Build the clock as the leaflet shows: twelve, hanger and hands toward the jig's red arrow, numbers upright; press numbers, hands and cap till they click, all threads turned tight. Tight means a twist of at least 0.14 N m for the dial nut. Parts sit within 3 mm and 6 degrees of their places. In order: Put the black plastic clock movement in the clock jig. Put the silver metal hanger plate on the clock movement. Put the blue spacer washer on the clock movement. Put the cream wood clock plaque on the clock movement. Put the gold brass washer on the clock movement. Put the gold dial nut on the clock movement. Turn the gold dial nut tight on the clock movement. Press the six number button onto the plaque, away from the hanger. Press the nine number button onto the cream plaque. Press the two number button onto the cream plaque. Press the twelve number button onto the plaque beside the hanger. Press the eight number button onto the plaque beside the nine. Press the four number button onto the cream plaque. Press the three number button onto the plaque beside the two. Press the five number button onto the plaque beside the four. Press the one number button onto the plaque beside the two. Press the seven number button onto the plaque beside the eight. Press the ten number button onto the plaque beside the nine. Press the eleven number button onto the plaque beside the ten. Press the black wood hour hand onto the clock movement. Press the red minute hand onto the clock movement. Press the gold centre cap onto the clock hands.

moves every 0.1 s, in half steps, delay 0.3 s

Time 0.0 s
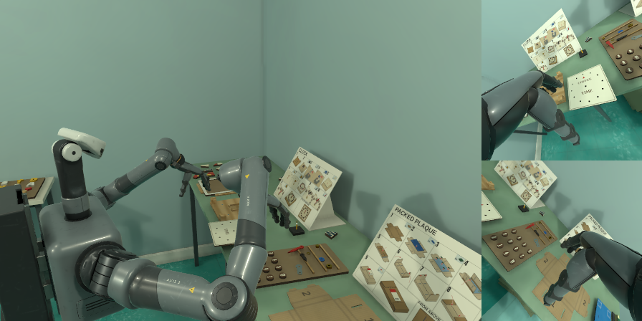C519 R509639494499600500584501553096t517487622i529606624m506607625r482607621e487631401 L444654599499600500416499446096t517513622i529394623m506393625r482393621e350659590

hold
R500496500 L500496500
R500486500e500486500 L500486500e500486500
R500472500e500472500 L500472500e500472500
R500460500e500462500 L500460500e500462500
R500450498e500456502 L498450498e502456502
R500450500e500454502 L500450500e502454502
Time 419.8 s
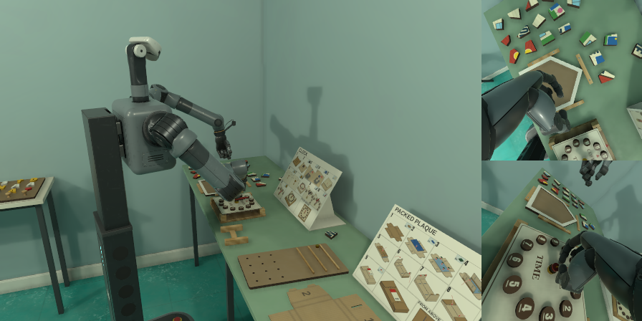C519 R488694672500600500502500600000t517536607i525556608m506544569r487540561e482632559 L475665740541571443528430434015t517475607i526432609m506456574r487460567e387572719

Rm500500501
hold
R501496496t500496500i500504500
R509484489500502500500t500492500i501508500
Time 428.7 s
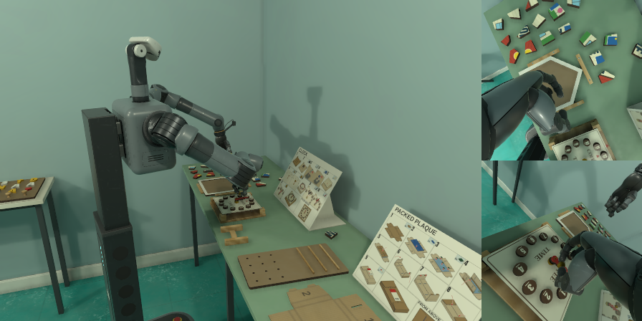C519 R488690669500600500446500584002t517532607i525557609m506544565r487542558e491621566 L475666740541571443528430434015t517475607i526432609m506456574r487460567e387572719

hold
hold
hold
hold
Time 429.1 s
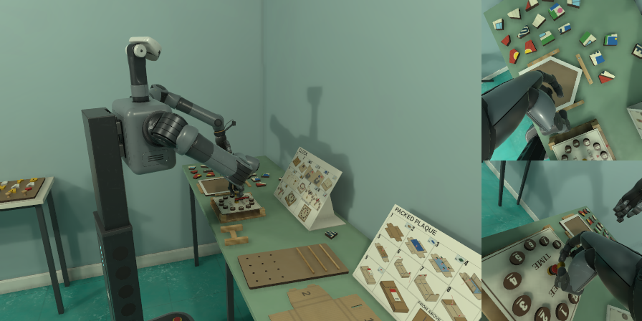C519 R485694672500600501443500582002t517532607i525557609m506544565r487542558e489623568 L475666740541571443528430434015t517475607i526432609m506456574r487460567e387572719

R501500496498500500500
R501502492
R499504494
R498504500
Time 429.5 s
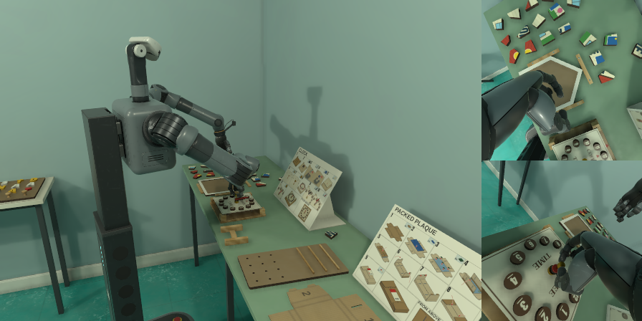C519 R485694672500600501443500583002t517532607i525557609m506544565r487542558e489623568 L475666740541571443528430434015t517475607i526432609m506456574r487460567e387572719

R501504504
R501504504
R500504502
R500504500
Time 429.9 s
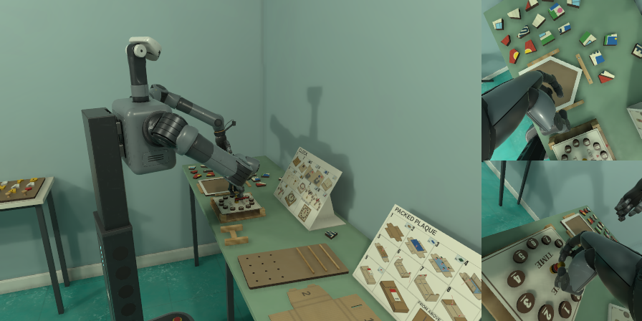C519 R485695671500600500443500582002t517532607i525557609m506544565r487542558e489623568 L475666740541571443528430434015t517475607i526432609m506456574r487460567e387572719

R500504500
R500504500
hold
hold
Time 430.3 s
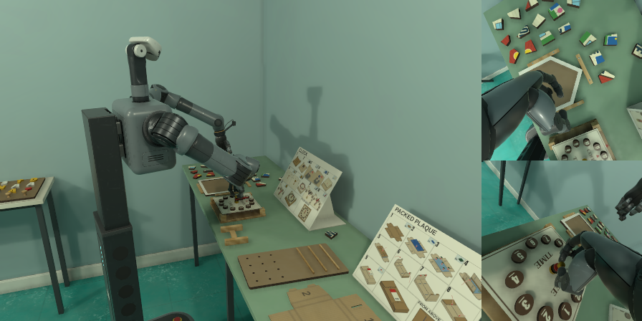C519 R485696671500600500443500582002t517532607i525557609m506544565r487542558e488623569 L475666740541571443528430434015t517475607i526432609m506456574r487460567e387572719

Rt500503500i500496498
hold
hold
Rt501502499i500498499
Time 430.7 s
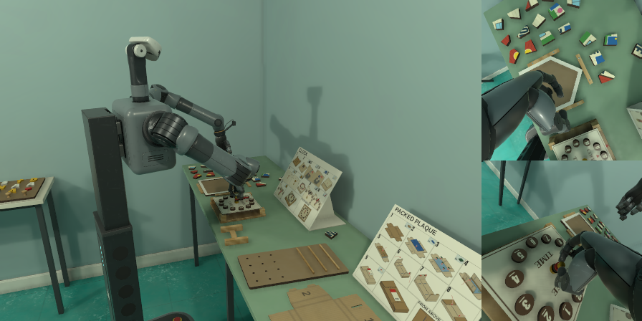C519 R485696672500600500443500582002t517532607i525557609m506544565r487542558e488623569 L475666740541571443528430434015t517475607i526432609m506456574r487460567e387572719

Rt501500499i500501500
Rt500499499
Rt500498500i500502500
Rt500498500i500502500
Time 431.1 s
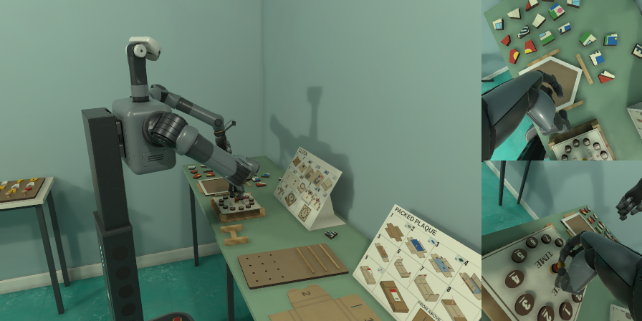C519 R485696672500600500443500582002t517532608i525557609m506544565r487542558e488623569 L475666740541571443528430434015t517475607i526432609m506456574r487460567e387572719

Rt500497500i500503500
Rt501493500i501509500m500500504r500499503
Rt501496500m500500506r500499505
Rm500499507r500499505
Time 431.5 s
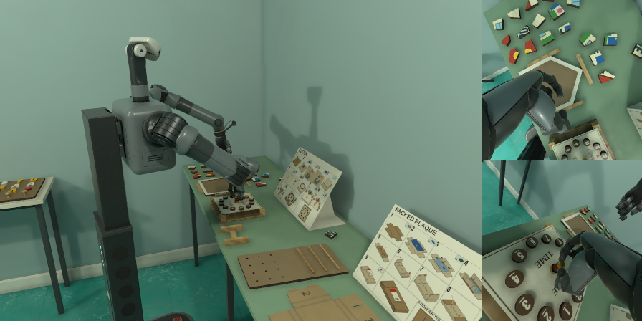C519 R485696672500600500443500582006t517529607i525559609m506544565r487542558e488623569 L475666740541571443528430434015t517475607i526432609m506456574r487460567e387572719

Rm500500506r500499505
Rr500499504
Rr500500503
R500496498m500500501r500500502
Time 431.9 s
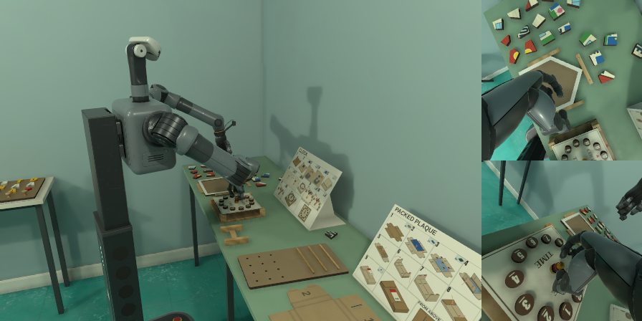C519 R485696672500600500443500582014t518525607i526568609m506543572r487541563e488623569 L475666740541571443528430434015t517475607i526432609m506456574r487460567e387572719

R500492498
R500488500
R500484500
R500486500
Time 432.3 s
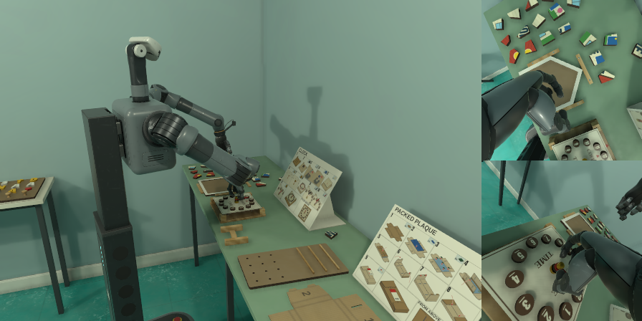C519 R485696671500600500443500582014t518525607i526568609m506544574r487540566e489623568 L475666740541571443528430434015t517475607i526432609m506456574r487460567e387572719

R500490500
R507496493
R522498481
R524502481
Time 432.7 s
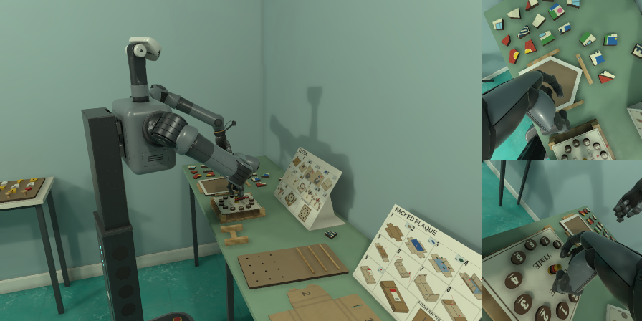C519 R485693671500600500443500582014t518525607i526568609m506544575r487540567e489622568 L475666740541571443528430434015t517475607i526432609m506456574r487460567e387572719

R512506488
R502512498
R500514500
R498514500
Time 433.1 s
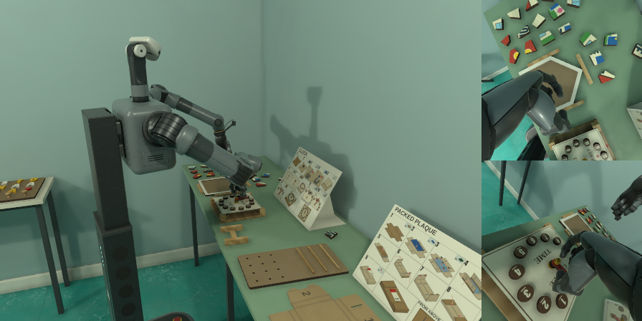C519 R489693668500600500443500582014t518525607i526568609m506544575r487540567e490622565 L475666740541571443528430434015t517475607i526432609m506456574r487460567e387572719

R500514498
R502514498
hold
R504504497i500502503
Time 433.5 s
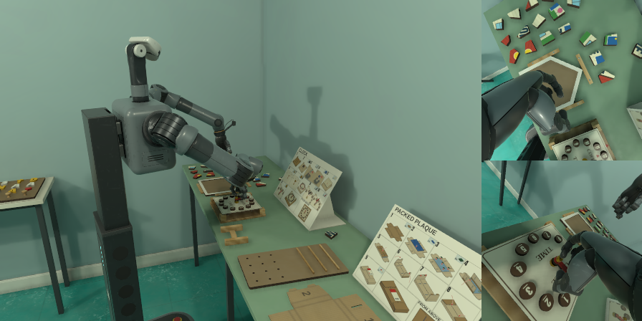C519 R488695669500600500443500582013t518525607i526567607m506544575r487540567e490623566 L475666740541571443528430434015t517475607i526432609m506456574r487460567e387572719

R503492495
R502488498i500502503
R500492500
Ri500500499
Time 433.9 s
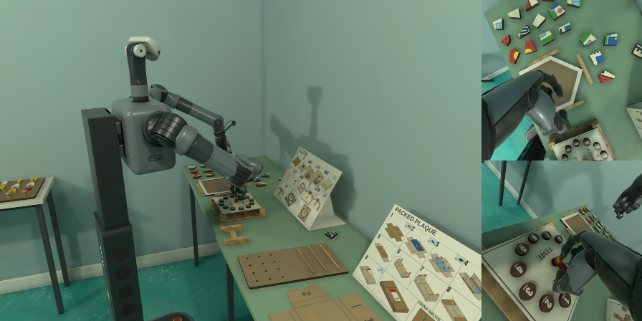C519 R489695669500600500443500582014t518525607i526567608m506544575r487540567e490622566 L475666740541571443528430434015t517475607i526432609m506456574r487460567e387572719

Ri500499499
hold
R502490498t500494501i501505500
R503474492500502500500t500490502i501511501
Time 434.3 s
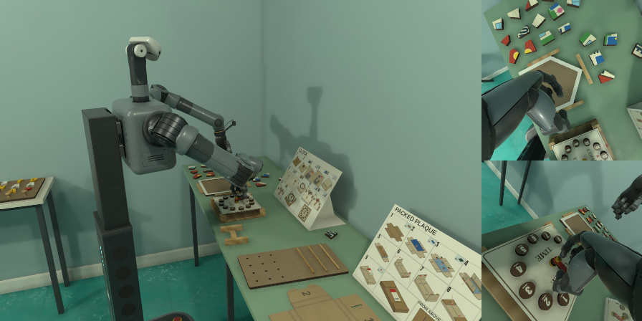C519 R489694668500600500443500582014t518525607i526568610m506544575r487540567e490622566 L475666740541571443528430434015t517475607i526432609m506456574r487460567e387572719

R507466479500514500500t500490502
R513470462500534500500e515496433
R517474447500550500500
R519474437500558500500
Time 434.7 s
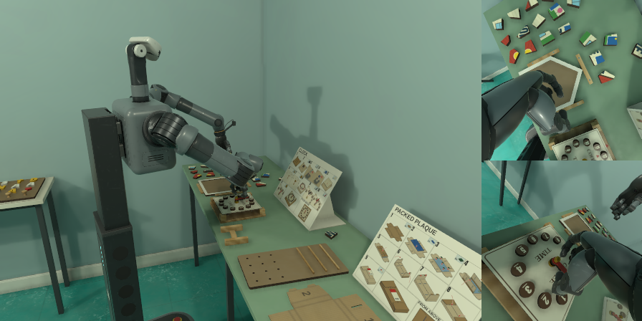C519 R489690667500600500445500584025t518518609i527575610m506544575r487540567e492621561 L475666740541571443528430434015t517475607i526432609m506456574r487460567e387572719

R523474432502560500500
R523474430500560500500
R523474430500560500500
R523474430500562500500
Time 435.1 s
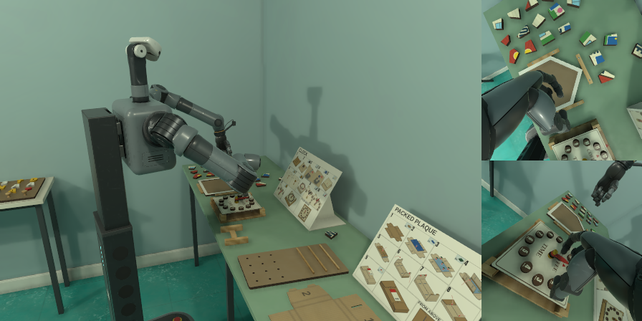C519 R493684655500600500480500598030t518514609i527579610m506544575r487540567e491623542 L475666740541571443528430434015t517475607i526432609m506456574r487460567e387572719

R523474430500562500500
R525474430500560500500
R525474430500560500500
R525474430498560500500
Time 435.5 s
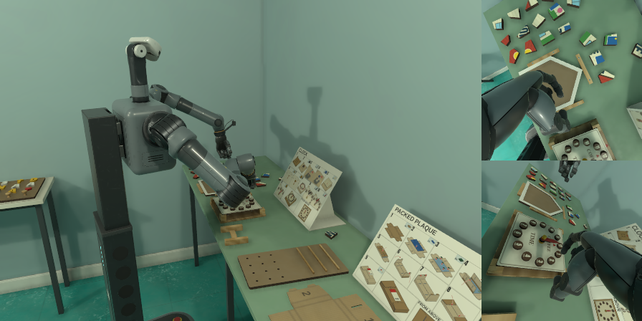C519 R498678640500600500526500597030t518514609i527579610m506544575r487540567e482627526 L475666740541571443528430434015t517475607i526432609m506456574r487460567e387572719

R521476436498556500500
R519482447498548498500
R514486458498538498500
R510490470498526500500
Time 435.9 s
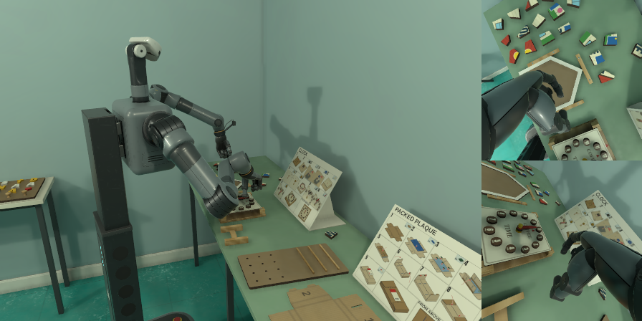C519 R503672626499600501565500576030t518514609i527579610m506544575r487540567e473630516 L475666740541571443528430434015t517475607i526432609m506456574r487460567e387572719

R506494483498516500500
hold
R502500498
hold
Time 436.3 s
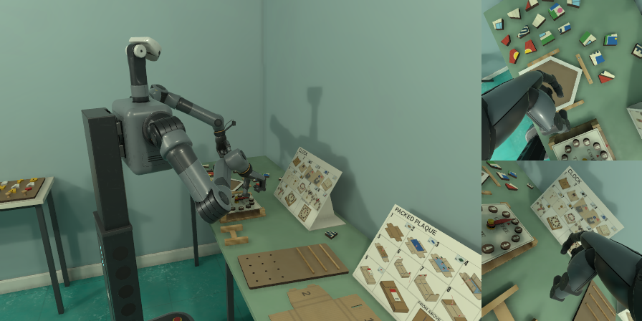C519 R506669618500600500582500558030t518514609i527579610m506544575r487540567e470632514 L475666740541571443528430434015t517475607i526432609m506456574r487460567e387572719

R500500498500500500500
hold
hold
hold
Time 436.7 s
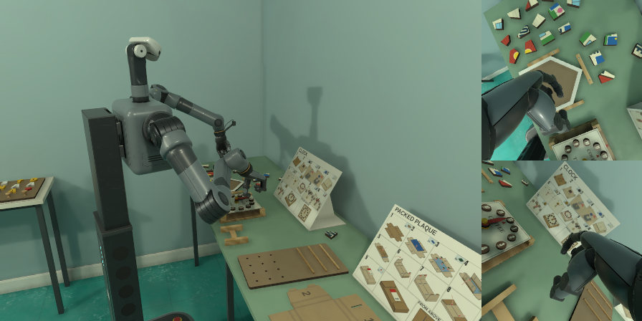C519 R506669617500600500583500556030t518514609i527579610m506544575r487540567e470632514 L475666740541571443528430434015t517475607i526432609m506456574r487460567e387572719

hold
hold
hold
hold
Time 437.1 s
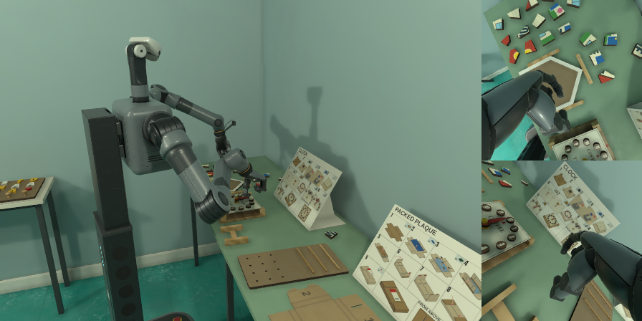C519 R506669617500600500583500556030t518514609i527579610m506544575r487540567e469632514 L475666740541571443528430434015t517475607i526432609m506456574r487460567e387572719

hold
hold
hold
hold
